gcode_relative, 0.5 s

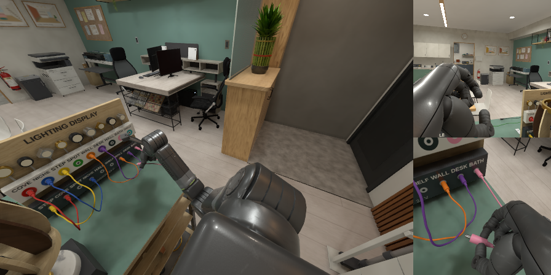R 511 -307 110, 22 45 -87, 64 -74 -21, 1, tips 18 35 106, 18 56 108, 6 45 62, -10 44 55, -22 43 50. L 289 417 473, 51 -71 -48, -78 -13 -61, 10, tips 17 -29 107, 18 -64 108, 6 -43 74, -10 -40 66, -21 -39 60. Base. Head -61 38. Camera 34 -74 618, 38 -69 -61, -87 -49 0

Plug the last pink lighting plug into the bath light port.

T1 G91 G1 X63.3 Y-28.3 Z50.5 A3.9 B5.5 C-18.6 S0.0
T2 G91 G1 X0.8 Y0.0 Z-0.2 A0.0 B0.0 C0.0 S9.8
